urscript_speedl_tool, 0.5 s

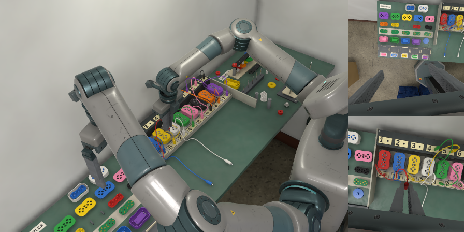R -98 1086 1044, -9 99 9, 65 -1 76, 11. L -197 742 588, 0 100 0, 48 0 88, 128. Base. Camera 1264, -5 70 71, 100 7 0

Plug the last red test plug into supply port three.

speedl(in_tool([0.196, 0.058, 0.070, 0.00, 0.61, 0.02]), a=5) # right
rq_move(254) # right
speedl(in_tool([0.000, 0.000, 0.000, 0.00, 0.00, 0.00]), a=5) # left
rq_move(0) # left
set_base([0.000, 0.000, 0.000])
